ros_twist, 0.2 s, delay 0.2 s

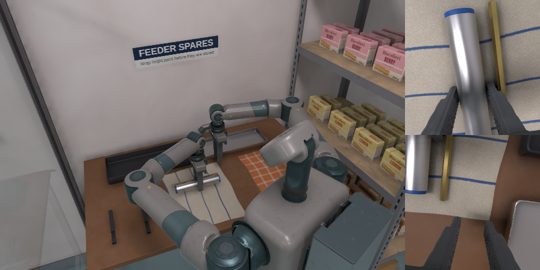R 636 -252 61, -1 0 -100, 92 -39 -1, 38. L 590 -82 13, 0 0 -100, 92 -39 0, 45. Base. Camera -245 558 1024, 64 -52 -57, -65 -76 -4

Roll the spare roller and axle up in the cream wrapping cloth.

right_twist: {linear: {x: 0.017, y: 0.017, z: -0.001}, angular: {x: 0.00, y: 0.00, z: 0.00}}
right_gripper: {position: 0.038}
left_twist: {linear: {x: 0.029, y: 0.013, z: 0.148}, angular: {x: 0.00, y: 0.00, z: 0.00}}
left_gripper: {position: 0.050}
cmd_vel: {linear: {x: 0.000, y: 0.000}, angular: {z: 0.00}}
